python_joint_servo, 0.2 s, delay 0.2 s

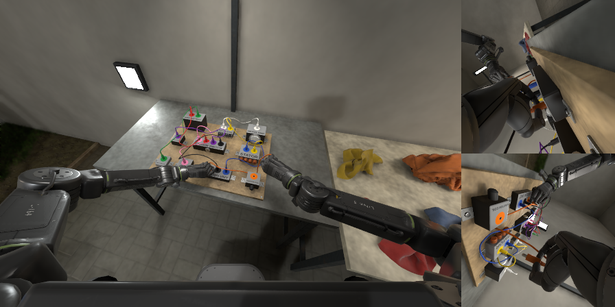R joints 28 62 -64 130 -25 -36 6, 487 -157 155, 93 -17 -33, 19 98 4, 0, tips 15 30 90, 15 48 91, 5 37 52, -9 36 47, -18 35 43. L joints 65 44 -113 82 42 33 -53, 543 96 42, 84 -44 -31, 44 89 -7, 0, tips 12 -31 90, 15 -49 92, 6 -38 53, -9 -36 47, -18 -35 42. Torso joints 820. Base. Head 0 50. Camera 128 -1 621, 64 0 -77, 0 -100 0
right.servo_j([0.493, 1.084, -1.118, 2.263, -0.434, -0.620, 0.103])
right.gripper.move(0.000)
right.move_thumb(0.015, 0.030, 0.090)
right.move_index(0.015, 0.048, 0.091)
right.move_middle(0.005, 0.037, 0.052)
right.move_ring(-0.009, 0.036, 0.047)
right.move_little(-0.018, 0.035, 0.043)
left.servo_j([1.130, 0.762, -1.978, 1.439, 0.741, 0.576, -0.925])
left.gripper.move(0.000)
left.move_thumb(0.012, -0.031, 0.090)
left.move_index(0.015, -0.049, 0.092)
left.move_middle(0.006, -0.038, 0.053)
left.move_ring(-0.009, -0.036, 0.047)
left.move_little(-0.018, -0.035, 0.042)
torso.move(0.820)
base.move(0.000, 0.000, 0.000)
head.move(0.001, 0.873)

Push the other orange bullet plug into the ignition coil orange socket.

right.servo_j([0.492, 1.085, -1.118, 2.266, -0.435, -0.622, 0.103])
right.move_thumb(0.016, 0.045, 0.080)
right.move_index(0.019, 0.034, 0.083)
right.move_ring(-0.009, 0.035, 0.047)
left.servo_j([1.141, 0.777, -1.972, 1.470, 0.741, 0.554, -0.928])
left.move_thumb(0.015, -0.036, 0.087)
left.move_index(0.017, -0.040, 0.088)
left.move_middle(0.006, -0.038, 0.052)
left.move_ring(-0.009, -0.036, 0.046)
head.move(-0.002, 0.874)
